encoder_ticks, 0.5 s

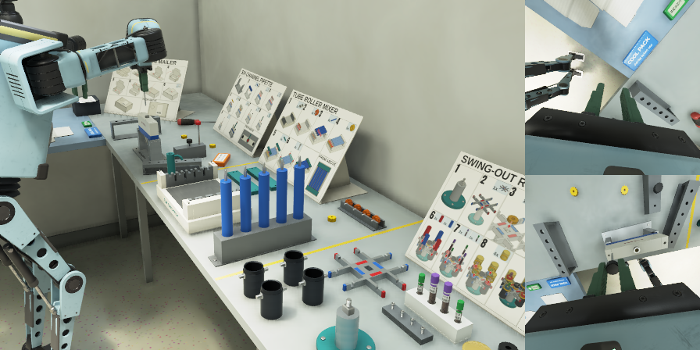R joints 117 13 -94 79 -81 90 -93, 522 -31 1056, 0 -1 -100, -36 -93 1, 20. L joints 95 57 -75 118 86 -97 -29, 418 267 993, -1 1 -100, 100 1 -1, 30. Torso joints 469. Base. Camera -666 -1689 1508, 69 61 -38, 66 -75 0
3384,2193,979,2942,1124,3077,985,20,3124,2695,1197,3392,3021,939,1717,30,469,0,0,2048

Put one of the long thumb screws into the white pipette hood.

3369,2184,973,2964,1114,3060,1015,0,3124,2695,1197,3392,3021,939,1717,30,469,0,0,2048
